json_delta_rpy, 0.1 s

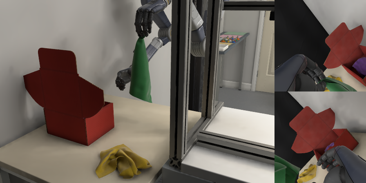R 430 -97 162, 66 74 -13, 75 -67 0, 41, tips 15 19 124, 21 75 126, 4 75 126, -13 75 122, -28 78 109. L 516 27 396, 24 -7 -97, -93 27 -25, 0, tips 15 -41 123, 21 -56 125, 4 -56 125, -13 -52 122, -27 -54 110. Base. Camera 1452 559 549, -81 -49 -34, -51 86 -3

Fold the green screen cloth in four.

{"right": {"position": {"x": 0.1, "y": -0.2, "z": -2.0}}, "left": {"position": {"x": -0.3, "y": 0.5, "z": 0.2}, "rotation": {"roll": -0.2, "pitch": 0.4, "yaw": 1.4}}}
